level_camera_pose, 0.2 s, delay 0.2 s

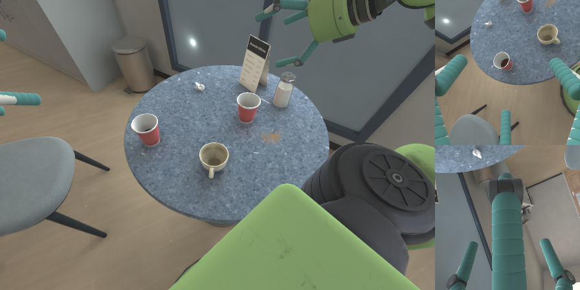R 118 199 436, -64 57 51, -55 13 -83, 102. L -261 159 219, 43 63 65, 83 0 -55, 102. Camera 1306, 0 80 60, 100 0 0
R529550359436557551445513417102 L435540305543563565583500445102

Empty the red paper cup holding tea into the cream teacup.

R511561363432556548471539413102
